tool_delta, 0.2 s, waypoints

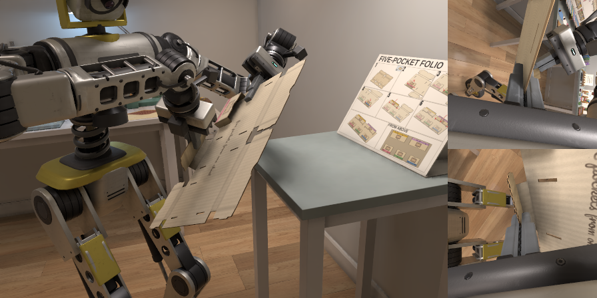R -79 242 760, 6 82 57, 89 21 -40, 1. L 54 164 827, -45 53 -72, -68 -72 -11, 1. Camera 1191, -2 33 95, 100 6 0

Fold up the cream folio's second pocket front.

R500513512504499500499 L500501499500500522499
